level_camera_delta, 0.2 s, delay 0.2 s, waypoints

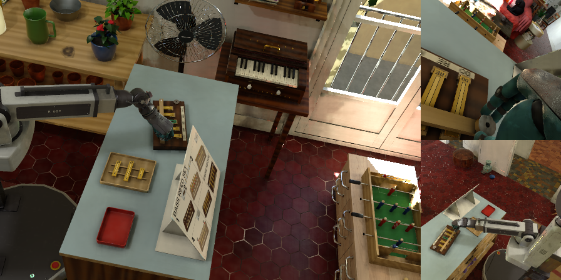R 9 1513 1294, -1 100 -1, 97 1 -25, 20, tips 16 30 122, 24 64 122, 7 65 122, -8 29 69, -16 30 59. Base. Camera 1584, 11 75 65, 99 -14 0

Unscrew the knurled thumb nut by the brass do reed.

R501500498501406500486t500518494i499493498m500492497r500500495l500500500 B500500500
